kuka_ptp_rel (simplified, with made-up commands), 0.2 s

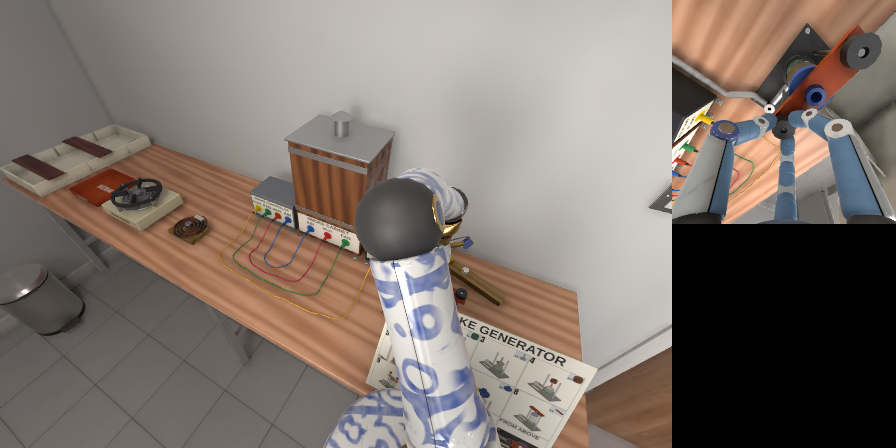R joints -35 37 -55 108 37 55 158, 497 -51 980, 0 0 -100, -96 27 0, 20, tips 0 -18 146, 17 5 146, -14 13 146. Torso joints 579. Base. Camera 23 156 1608, 73 4 -69, 6 -100 0

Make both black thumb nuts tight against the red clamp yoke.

PTP_REL {A1 -0.24, A2 0.39, A3 -0.51, A4 -0.13, A5 0.52, A6 0.30, A7 2.31}
GRIP(5.1)
SET_thumb({thumb_x 0.5, thumb_y -2.6, thumb_z 2.1})
SET_index({index_x 2.6, index_y 2.8, index_z 3.5})
SET_middle({middle_x -3.7, middle_y -0.2, middle_z 2.6})
